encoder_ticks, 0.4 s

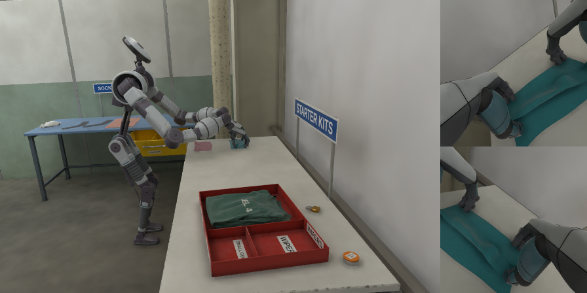R joints 57 21 -43 86 21 -70 33, 823 -76 821, 1 0 -100, 99 12 1, 60, tips 21 19 153, 30 100 155, 6 98 154. L joints 55 24 -39 88 22 -69 30, 817 128 821, 1 0 -100, -100 10 -1, 59, tips 22 -20 153, 30 -99 155, 5 -100 155. Torso joints 509. Base. Camera 641 -2422 1539, 1 96 -29, 100 -2 -4
2701,2291,1560,3021,2282,1254,2423,60,21,19,153,30,100,155,6,98,154,2668,2326,1609,3047,2296,1257,2393,59,22,-20,153,30,-99,155,5,-100,155,509,0,0,2048

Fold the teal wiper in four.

2694,2294,1560,3029,2280,1252,2426,87,22,-1,152,30,107,155,6,113,154,2662,2329,1610,3055,2290,1254,2400,74,22,-11,153,30,-109,154,6,-110,154,509,0,0,2048
